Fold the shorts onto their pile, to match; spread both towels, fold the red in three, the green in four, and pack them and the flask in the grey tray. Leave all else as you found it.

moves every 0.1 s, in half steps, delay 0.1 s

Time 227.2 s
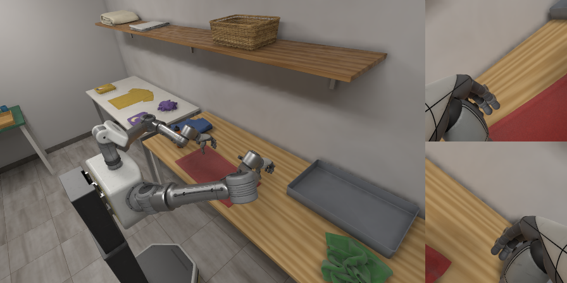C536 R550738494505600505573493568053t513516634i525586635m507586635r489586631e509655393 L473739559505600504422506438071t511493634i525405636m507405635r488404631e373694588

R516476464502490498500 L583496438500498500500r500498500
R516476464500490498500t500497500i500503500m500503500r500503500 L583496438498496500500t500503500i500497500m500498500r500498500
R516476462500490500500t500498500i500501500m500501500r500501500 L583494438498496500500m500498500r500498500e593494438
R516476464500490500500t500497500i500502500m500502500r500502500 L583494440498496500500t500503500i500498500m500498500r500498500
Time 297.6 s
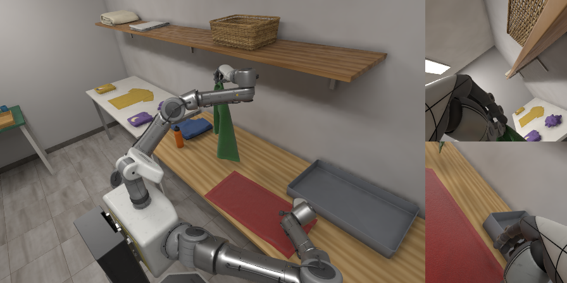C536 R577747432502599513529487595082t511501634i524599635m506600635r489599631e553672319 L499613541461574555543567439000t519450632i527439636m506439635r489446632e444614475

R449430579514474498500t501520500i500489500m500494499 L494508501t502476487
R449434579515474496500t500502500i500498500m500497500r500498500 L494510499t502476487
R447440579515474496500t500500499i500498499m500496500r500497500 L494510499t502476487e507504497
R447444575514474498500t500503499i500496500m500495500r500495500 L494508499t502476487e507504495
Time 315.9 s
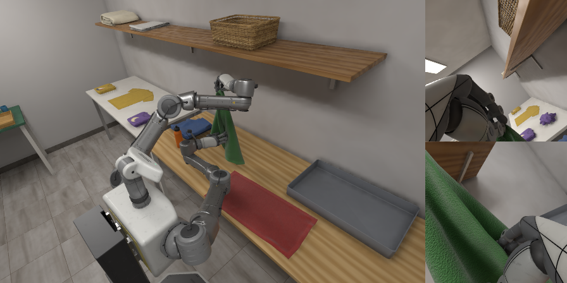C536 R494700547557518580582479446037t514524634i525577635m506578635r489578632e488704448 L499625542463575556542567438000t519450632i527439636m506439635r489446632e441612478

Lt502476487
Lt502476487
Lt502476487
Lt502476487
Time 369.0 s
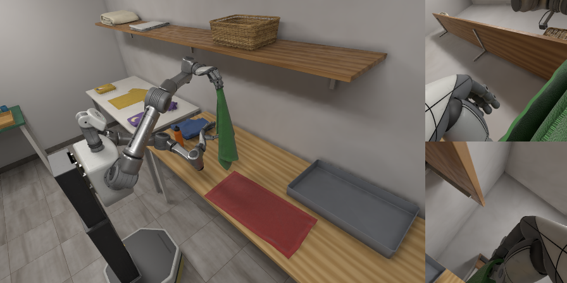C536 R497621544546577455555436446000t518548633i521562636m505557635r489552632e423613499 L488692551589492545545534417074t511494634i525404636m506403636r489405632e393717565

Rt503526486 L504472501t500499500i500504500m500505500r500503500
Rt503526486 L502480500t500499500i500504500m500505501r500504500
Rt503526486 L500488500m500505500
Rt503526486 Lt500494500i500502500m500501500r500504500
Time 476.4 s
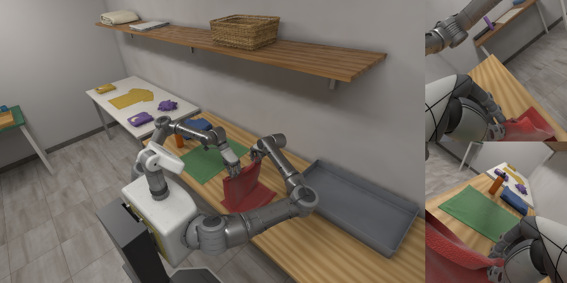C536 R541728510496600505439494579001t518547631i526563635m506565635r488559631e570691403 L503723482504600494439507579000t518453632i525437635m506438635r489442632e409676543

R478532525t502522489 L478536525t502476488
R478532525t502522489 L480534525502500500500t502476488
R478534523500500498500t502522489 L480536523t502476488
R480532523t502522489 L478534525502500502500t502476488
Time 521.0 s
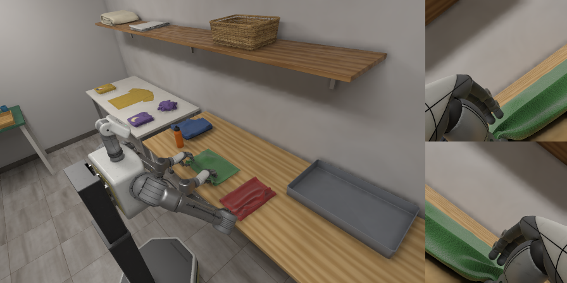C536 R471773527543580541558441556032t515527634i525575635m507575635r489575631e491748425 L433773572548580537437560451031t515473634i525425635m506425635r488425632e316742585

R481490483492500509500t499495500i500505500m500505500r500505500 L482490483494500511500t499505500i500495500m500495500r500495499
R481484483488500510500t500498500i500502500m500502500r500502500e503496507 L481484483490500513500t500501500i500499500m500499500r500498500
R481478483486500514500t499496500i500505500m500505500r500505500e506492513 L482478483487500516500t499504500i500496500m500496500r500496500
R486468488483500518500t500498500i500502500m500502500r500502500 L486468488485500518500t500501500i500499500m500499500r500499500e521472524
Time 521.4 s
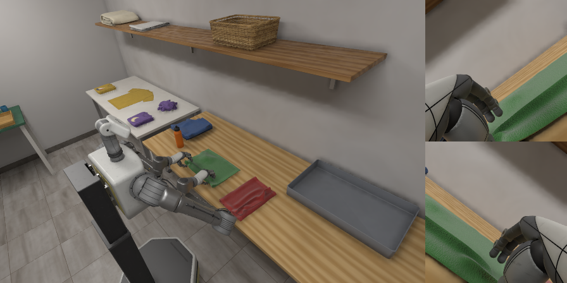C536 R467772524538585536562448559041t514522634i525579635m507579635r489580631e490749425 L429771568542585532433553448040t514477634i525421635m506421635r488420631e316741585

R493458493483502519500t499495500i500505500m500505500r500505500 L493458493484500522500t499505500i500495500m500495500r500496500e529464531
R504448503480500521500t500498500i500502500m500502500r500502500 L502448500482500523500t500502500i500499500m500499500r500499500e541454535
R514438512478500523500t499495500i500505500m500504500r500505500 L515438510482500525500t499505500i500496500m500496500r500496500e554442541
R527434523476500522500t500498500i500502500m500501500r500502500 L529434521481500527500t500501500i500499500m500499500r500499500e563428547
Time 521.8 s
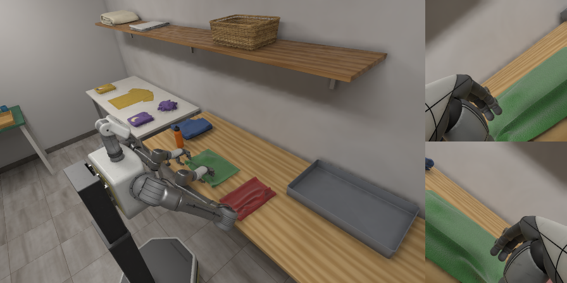C536 R465764523526593525568464564049t513518634i525584635m507584635r489584631e492745430 L427764567529593522426536443047t513481634i525418636m506418635r488417631e321734591

R541432535478500523500t499495500i500505500m499505500r500505500 L543432535482500525500t499504500i500495500m500495500r500495500e568420543
R552440543480500521500t500498500i500501500m499502500r500501500 L552438543482500523500t500501500i500498500m500499500r500498500e565420537
R557450548483500519500t499495500i500504500m500505500r500504500 L557448548484500522500t499504500i500496500m500496500r500495500
R547464538486500514500t499493500i500506500m500507500r500506500 L547462538487500516500t499507500i500494500m500494500r500494500
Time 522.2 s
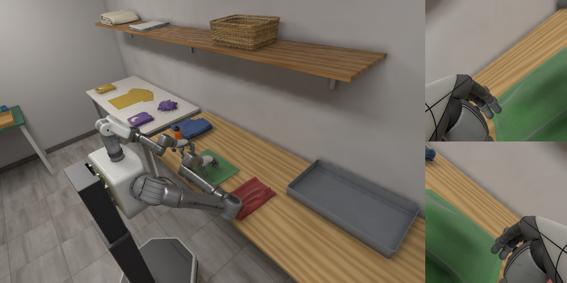C536 R472752529510599510572486568057t513514634i525588635m506588635r489588631e498735439 L434752573512599509422515440053t513484634i525414636m506414635r488414631e333719600

R523480520t499493500i500508500m500508500r500508500 L523480518t498510500i500491500m500490500r500491500
Rt499495500m500505500 L504494503498500502500r500493500
Li500496500
hold
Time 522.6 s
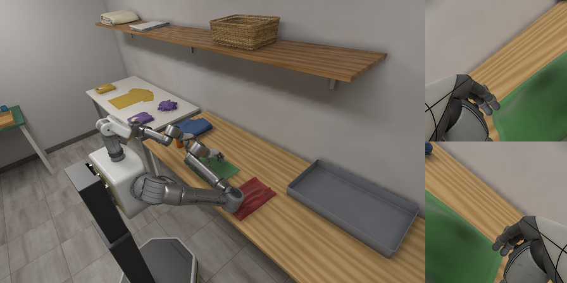C536 R478747534504600503572495569071t511507634i525595635m506595635r489595632e501730444 L440747578504600503421505439070t511493634i525406636m507406636r488405631e339712602

R500500498
hold
R500500498 L500500498
L501500496
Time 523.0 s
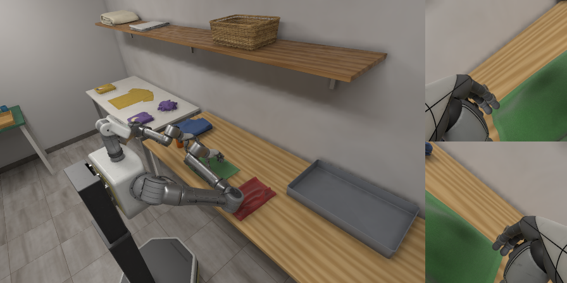C536 R478747534504600503572495569073t511507634i525596635m506595635r489596631e501730444 L440747578504600503421505439073t511494634i525405636m507404635r488404631e339712602

hold
hold
hold
R509498508500494500500t500499500m500501500r500501500 L498498498500506500500i500499500m500499500r500499500
R519498517500484500500t500498500i500502500m500502500r500502500 L497498495500514500500t500502500i500498500m500498500r500498500
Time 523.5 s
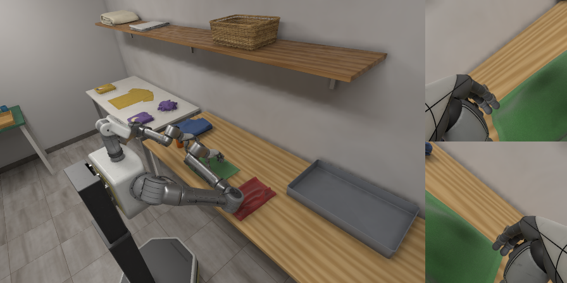C536 R478747534504600503572495569073t511507634i525596635m506595635r489596631e501730444 L440747578504600503421505439073t511494634i525405636m507404635r488404631e339713602

R532498529500474500500 L497498491500524500500i500498500
R538500539500468500500 L498498489500532500500t500502500i500497500m500497500r500497500
R540500543502466500500t500498500i500502500m500502500r500502500 L498496488500536500500m500498500
R538500543502464500500 L500498488500536498500t500503500i500497500m500497500r500497500
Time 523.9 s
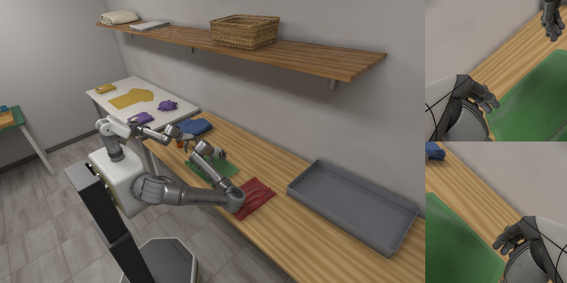C536 R484747540503600503560496580076t511505634i525597635m506597635r488598631e503727442 L440748577504600503412505452077t511496634i525403636m507402635r488402631e336711602

R534500542502464500500t500497500i500503500m500503500r500503500 L502498486500534498500
R530500541502464500500 L503498484500534500500t500503500i500498500m500498500r500498500
R525500536502466500500t500497500i500502500m500503500r500502500 L503498482498536500500e491476505
R521500534502466500500i500502500r500502500 L503498482498536500500t500502500i500498500m500498500r500498500e493474505
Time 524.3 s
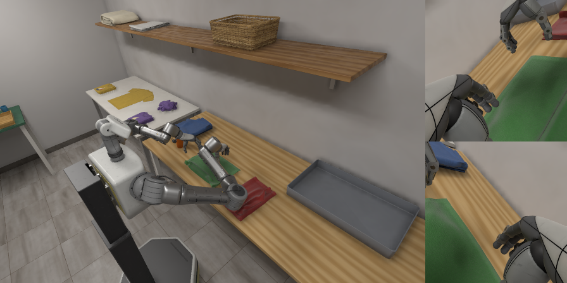C536 R491748549502600503538496592081t511502634i525600635m506600635r488601632e505722441 L441748574505600502403506475083t511499634i525400636m507399635r488399631e332708603

R514500529502464500500t500498500i500502500m500502500r500502500 L505496483500536500500
R506502525502464500500t500498500i500502500m500502500r500502500 L505498483500534500500t500502500i500497500m500497500r500497500
R500502522502464500500t500498500i500502500m500502500r500502500 L507500481500534500500m500498500
R496506522502464500500t500498500m500502500r500502500 L507504479500534500500t500502500i500498500m500498500r500498500
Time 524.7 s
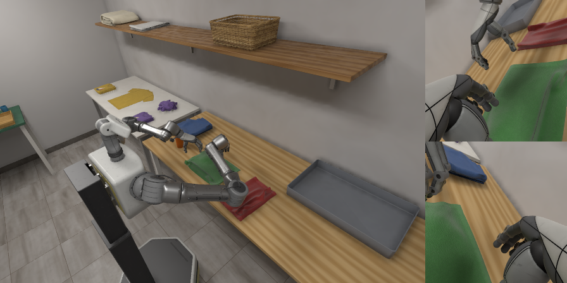C536 R494749556501600504514496599086t510500634i525602635m507602635r488603632e506718443 L442747571505600500400505501087t510501634i525397636m507397636r488397631e331703604

R492508523500466500500t500498500i500502500m500502500r500502500 L510506477500536500500
R490510523500466500500t500498500i499502500m500502500r500502500 L512508476500536502500t500502500i500498500m500498500r501498500
R488512524500466500500m500502500 L514512474500534502500
R488514526500464500500t500498500i500502500m500502500r500502500 L515514472500534500500t500502500i500498500m500498500r500498500
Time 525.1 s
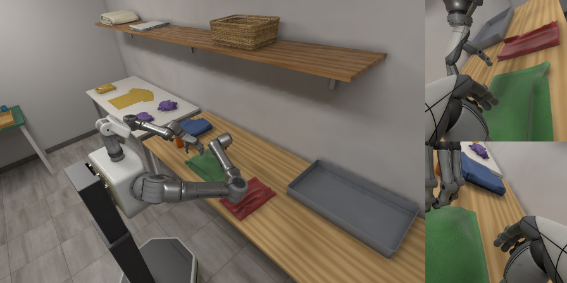C536 R493751561500600504489496599091t510497634i525605635m507605635r488605632e507714447 L444749567504600499404504526091t510503634i525395636m507395636r488395631e335700605

R483516528500464500500 L517518470500536500500
R481516529500466500500t500498500i500502500m500502500r500502500 L517520468500536502500t500502500i500498500m500498500r500498500
R479518529498466500500r500502500 L520524467500534502500i500499500
R479520529498464500500t500498500i500502500m500502500r500502500 L522526465500534500500t500502500i500498500m500497500r500498500
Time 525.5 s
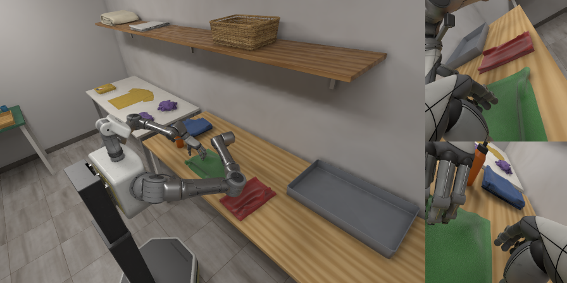C536 R490754567499600503465496593096t509495634i525607635m507607635r488607632e505713455 L447753561503600498413504549096t509505634i525392636m507393636r489393631e342699605

R477522531498464500500 L522526463500536500500m500498500r500498500
R475524530500466498500m500502500r500502500 L522524463502534500500
R478518525500472498500e478494551 L519522469502528500500
R483512518500480500500 L514516478500520500500e540502492
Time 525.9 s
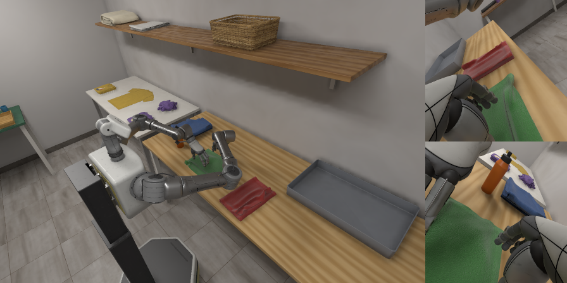C536 R485759573499600502442498582100t509493634i525609635m507609635r488609632e501712466 L452759554502600498428503569100t509507634i525390636m507391636r489390631e352701603

R491504509500490500500 L506506487500510500500e523498496
hold
hold
L498498498500500500500
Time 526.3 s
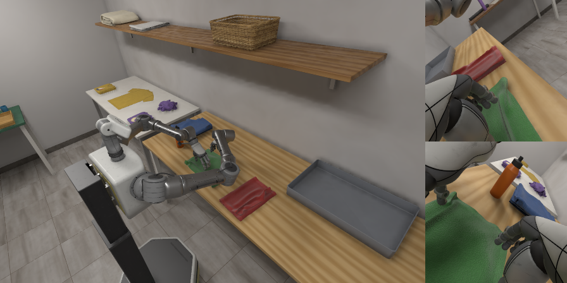C536 R483761576499600501435498576100t509493634i525609635m507610635r488610632e498711471 L454761551502600498435503576100t509507634i525390636m507391636r489390631e357701603

hold
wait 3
R499496496
R497494495
hold
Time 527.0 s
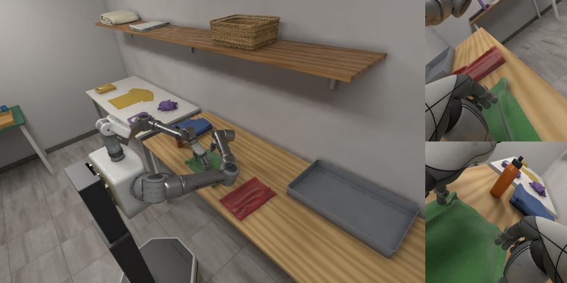C536 R483761576499600501435498576100t509493634i525609635m507610635r488610632e499711470 L454761551502600498435503576100t509507634i525390636m507391636r489390631e357701603

hold
hold
R500508498 L498506500
R500516498 L500516500
R498528498 L500528498
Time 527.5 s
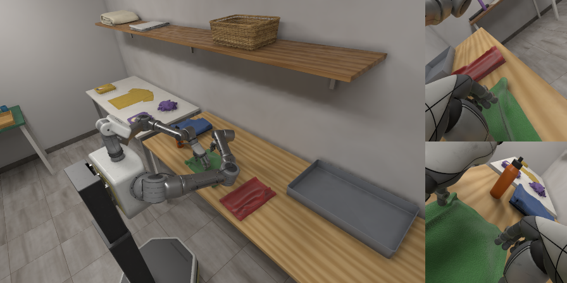C536 R483761576499600502435498576100t509493634i525609635m507610635r488610632e499711470 L454761551502600498435503576100t509507634i525390636m507391636r489390631e357701603

R498536498 L502536498
R498540498 L502540498
R500538498 L502538498
R501532496 L500532498
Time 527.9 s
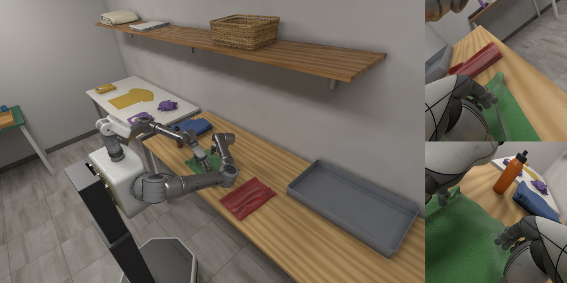C536 R483768576499600501435498576100t509493634i525609635m507610635r488610632e497715471 L455769552502600498435503576100t509507634i525390636m507391636r489390631e357705602

R499524496 L498524498
R498518498 L498518498
R498516498 L498518498
R500514498 L500516498
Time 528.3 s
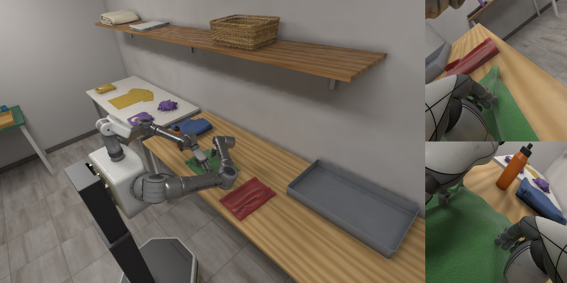C536 R483774576499600501435498576100t509493634i525609635m507610635r488610632e496718471 L455774552502600498435503576101t509508634i525390636m507391636r489390631e358709601

R500510498 L500514498
R500506498
Li499500500m500499500
R500502498
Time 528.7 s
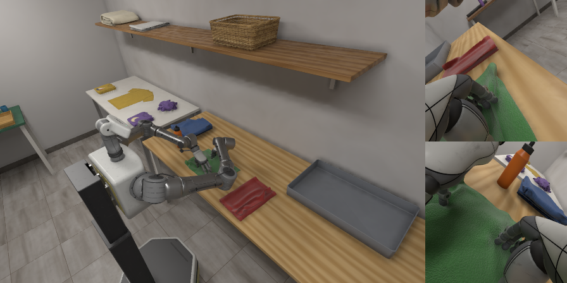C536 R483776576499600502435498576100t509493634i525609635m507610635r488610632e495719471 L455776552502600498435503576101t509508634i525390636m506391636r489390631e358710600

hold
Rt500501500i500498500m500498500r500499500 Lt500498500i499501500m500501500r500501500
Rt500504501i500497501r500496500 L500504498t500495501i499502501r500504500
R500502498t500513503i499492502m500496501r500493500 Lt500484503i499508502m500504500r500505500
Rt501526503i499486503m500493501 Lt501471503i499516502m500508500r500505500
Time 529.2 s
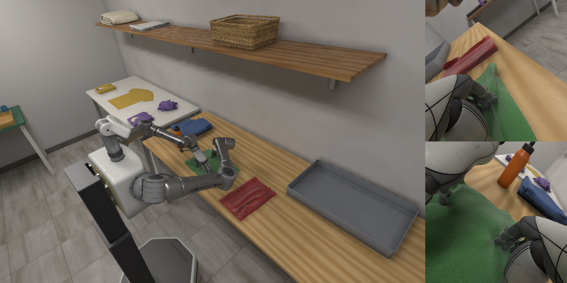C536 R483777576499600501435498576099t509493634i525609636m507608635r488608632e495719471 L455777552502600498435503576100t509508634i525391636m506391635r489393631e358710600

Rt501536501i499480502m500490500 Lt501463502i499519502m500510500
Rt500531500 Lt501468499i499516501m500508500r500502500
Rt500523498i499488500m500494500r500498500 Lt500477497i499511500m500506500r500503500
Rt499515496i500491499m500494500r500495500 Lt499485496i500509499m500506500r500505500
